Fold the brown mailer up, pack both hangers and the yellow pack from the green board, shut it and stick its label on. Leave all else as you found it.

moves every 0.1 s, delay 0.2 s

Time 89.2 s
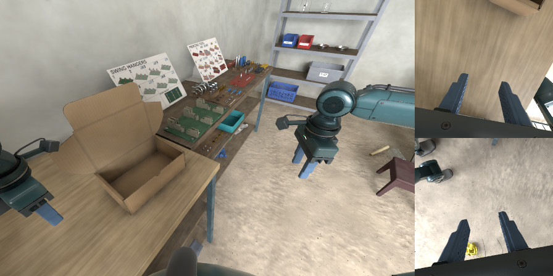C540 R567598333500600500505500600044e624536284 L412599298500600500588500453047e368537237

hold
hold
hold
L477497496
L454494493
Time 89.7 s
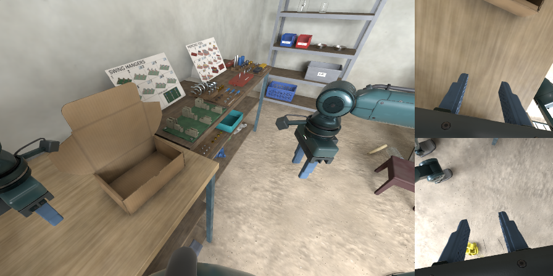C540 R567598333500600500505500600044e623536283 L412599298500600500588500453047e368537238

L443493491
L443494490500501500500
L443495489
L444495486
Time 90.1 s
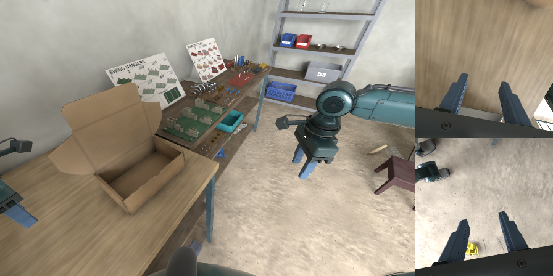C540 R567598333500600500505500600044e624536283 L396597296501600501588500453047e367542227

L446497483
L447500479499501501500e504511478
L449503475e505513479
L452505471e506513478
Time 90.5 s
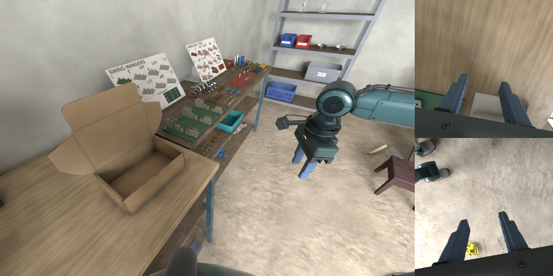C540 R567598333500600500505500600044e624536283 L375596291501600501588499452047e368546215

L454507466e508514475
L457509463
L462511460500501500500
L465512457
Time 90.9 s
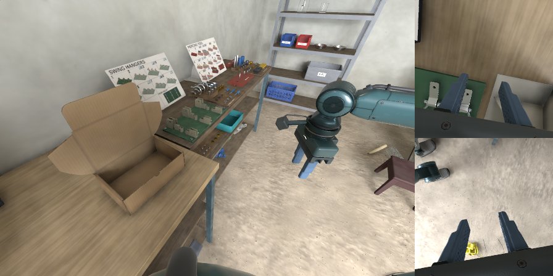C540 R567598333500600500505500600044e623536283 L352598277500600500587500452047e370552205

L469513455
L472515453e513510476
L474516452e513510478
L477515455500501501500e512508481
